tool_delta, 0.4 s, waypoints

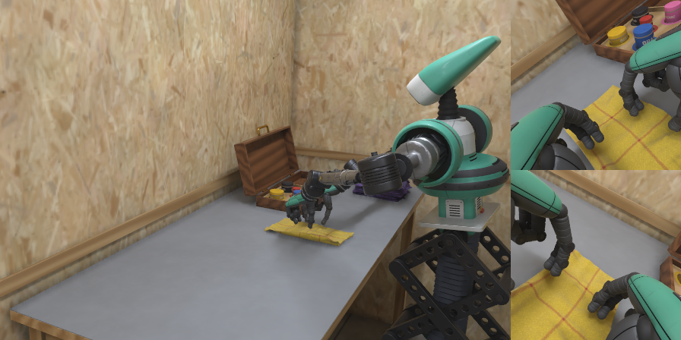R 227 656 1750, -14 96 -23, -94 -6 34, 42, tips 15 18 124, 24 75 126, 6 75 125, -10 40 66, -21 39 60. L 177 633 1663, 14 98 16, 66 3 -75, 42, tips 15 -19 125, 24 -75 125, 6 -75 125, -10 -40 66, -21 -40 59. Base. Camera 690, 1 26 96, 100 -2 0

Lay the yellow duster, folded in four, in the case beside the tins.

R510509503504495491501t500500500i500500500m500499500r500500500l501500499 L490494518500499500499t500500500i500500500m500500500l500500500 B500500500
